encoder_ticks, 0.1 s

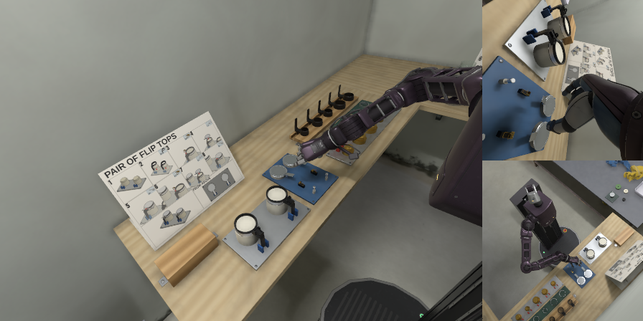R joints 55 52 -87 120 17 -48 15, 471 -103 913, 49 -22 -84, 43 90 2, 37, tips 13 6 104, 13 75 105, 5 36 63, -8 34 55, -18 32 50. Torso joints 738. Base. Camera 150 488 1512, 56 -51 -65, -74 -66 -12
2678,2640,1054,3418,2244,1503,2220,37,13,6,104,13,75,105,5,36,63,-8,34,55,-18,32,50,738,0,0,2048

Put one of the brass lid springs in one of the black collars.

2685,2656,1021,3398,2240,1608,2140,18,13,20,104,13,61,105,5,36,63,-8,34,55,-18,33,50,738,0,0,2048
